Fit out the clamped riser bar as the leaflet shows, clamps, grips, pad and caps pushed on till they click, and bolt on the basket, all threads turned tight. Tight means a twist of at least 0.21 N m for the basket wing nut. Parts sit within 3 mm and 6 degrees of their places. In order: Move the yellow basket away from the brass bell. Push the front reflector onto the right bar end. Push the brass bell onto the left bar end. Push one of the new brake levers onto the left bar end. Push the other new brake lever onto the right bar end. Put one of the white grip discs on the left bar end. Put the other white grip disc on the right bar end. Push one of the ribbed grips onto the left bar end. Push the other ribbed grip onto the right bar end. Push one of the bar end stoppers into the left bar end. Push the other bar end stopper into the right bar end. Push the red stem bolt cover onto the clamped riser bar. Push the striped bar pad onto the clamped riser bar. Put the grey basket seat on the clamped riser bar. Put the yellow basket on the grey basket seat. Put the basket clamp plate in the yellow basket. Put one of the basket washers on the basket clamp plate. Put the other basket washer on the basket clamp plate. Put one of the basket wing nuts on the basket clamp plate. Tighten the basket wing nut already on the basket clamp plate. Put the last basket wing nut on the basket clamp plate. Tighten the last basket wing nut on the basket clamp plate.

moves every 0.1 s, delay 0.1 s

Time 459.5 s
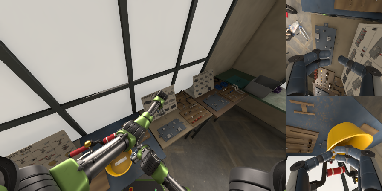C544 R484687300445583512460486409005t500487630i512509631m488509631e575658228 L539684382522595479448529580016t500517630i512484631m488484631e488621307

R473497488523462480500
R471501490523463479500
R468505491521463477500
R463512493519463475500
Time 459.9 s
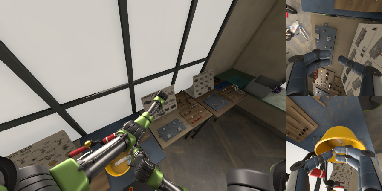C544 R477686296458590513499514401005t500487630i512509631m488509631e574658232 L539684382522595479448529580016t500517630i512484631m488484631e488621307

R458520494515463474500
R452531495507464473500
R449540494499466474500
R451543492491471477500
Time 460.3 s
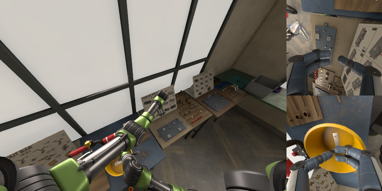C544 R466691295478596517542525413005t500487630i512509631m488509631e564660239 L539684382522595479448529580016t500517630i512484631m488484631e488621307

R457541490487476481500
R471529492488484487500
R484517495
R494506497
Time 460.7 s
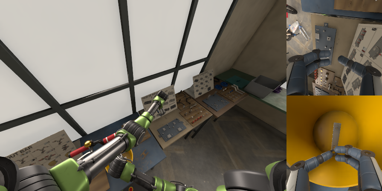C544 R453704292497600503568504427004t500487630i512509631m488509631e546660246 L539684381522595479448529580016t500517630i512484631m488484631e488621307

hold
hold
hold
hold
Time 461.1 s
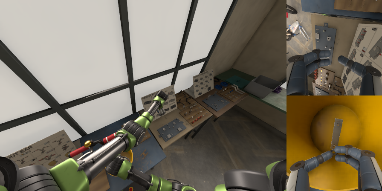C544 R452706291499600500570500429004t500487630i512509631m488509631e544660247 L539684381522595479448529580016t500517630i512484631m488484631e488621307

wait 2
L500499500
R500500499
hold
L499499499
